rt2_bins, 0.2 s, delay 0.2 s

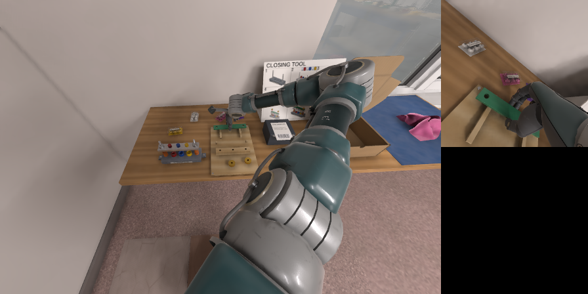R 401 -589 32, 0 0 -100, 63 -77 0, 25, tips 15 25 125, 24 64 126, 7 65 126, -10 40 66, -22 40 59. Base. Head -54 50. Camera 81 -92 570, 39 -50 -77, -80 -59 -2

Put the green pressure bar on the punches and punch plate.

0 130 133 145 128 128 128 234 128 129 128 127 126 128 128 126 127 128 128 126 128 128 127 128 128 128 128 128
